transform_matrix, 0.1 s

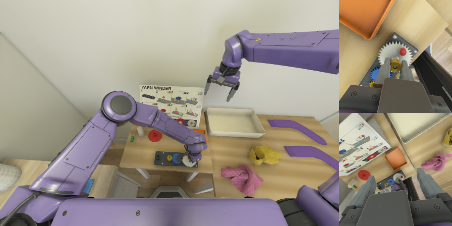R 520 -225 363, 0 0 -100, -42 -91 0, 94. L 325 -119 62, 0 -1 -100, -93 -36 1, 25. Base. Head 0 52. Camera 125 0 730, 62 0 -79, 0 -100 0
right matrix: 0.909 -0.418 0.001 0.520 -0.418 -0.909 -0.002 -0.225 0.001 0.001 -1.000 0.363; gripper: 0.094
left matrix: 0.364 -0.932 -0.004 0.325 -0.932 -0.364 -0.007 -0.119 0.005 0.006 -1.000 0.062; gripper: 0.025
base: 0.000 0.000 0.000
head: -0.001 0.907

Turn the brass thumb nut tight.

right matrix: 0.909 -0.418 0.000 0.520 -0.418 -0.909 -0.002 -0.225 0.001 0.001 -1.000 0.363
left matrix: 0.358 -0.934 -0.004 0.325 -0.934 -0.358 -0.007 -0.119 0.005 0.006 -1.000 0.062; gripper: 0.000
